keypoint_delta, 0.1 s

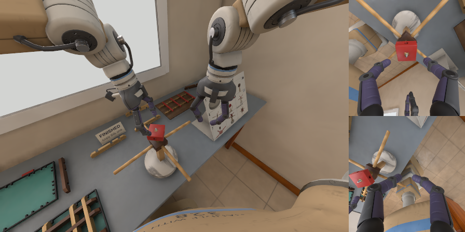R 104 277 252, 0 100 0, 93 0 -36, 22, tips 0 -19 146, 0 19 146. L -79 298 264, 28 96 -3, 9 0 100, 74, tips 0 46 146, 0 -45 147. Base. Camera 612, 0 71 70, 100 0 0

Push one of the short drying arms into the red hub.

R495499498498500502506500499i500500500 L496500498500499501500500501t500500500i500499500 B501486500
